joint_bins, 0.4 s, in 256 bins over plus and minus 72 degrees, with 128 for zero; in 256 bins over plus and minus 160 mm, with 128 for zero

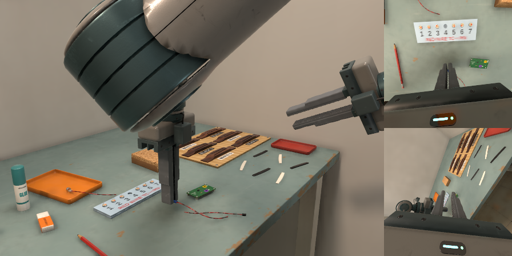R joints 6 3 -68 115 -29 -60 113, 431 208 991, 74 53 -42, -18 -45 -88, 20. L joints 8 50 -22 98 49 -86 62, 461 472 837, 0 0 -100, 67 -74 0, 4. Torso joints 902. Camera -168 605 1167, 92 -27 -28, -28 -96 -1

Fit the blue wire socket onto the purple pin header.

126 129 126 129 138 135 132 70 129 126 132 142 138 101 175 1 128
